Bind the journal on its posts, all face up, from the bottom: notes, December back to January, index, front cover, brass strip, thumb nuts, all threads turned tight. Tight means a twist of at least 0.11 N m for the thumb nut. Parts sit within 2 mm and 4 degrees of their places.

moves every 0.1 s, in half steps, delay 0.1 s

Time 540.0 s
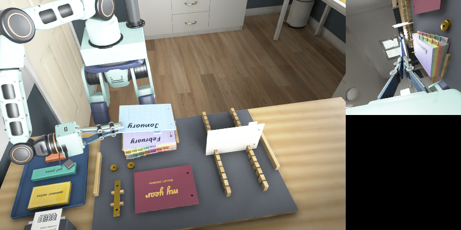C546 R445651380592511539490599497003e382575407

R500536500500500500500
R502516499
hold
R500500500
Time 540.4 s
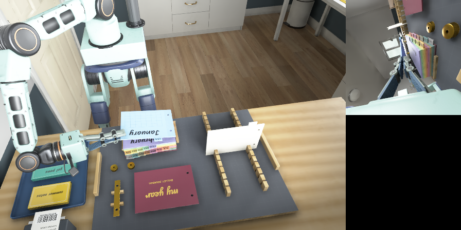C546 R445659380592510539489599500003e383582406

hold
hold
R500502500
R498506501502502499500
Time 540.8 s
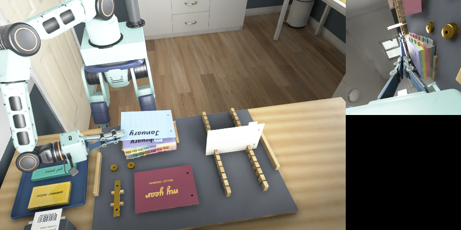C546 R445659380592510539489599499003e383582406

R498508501
R500510500
R500512500
R501512502
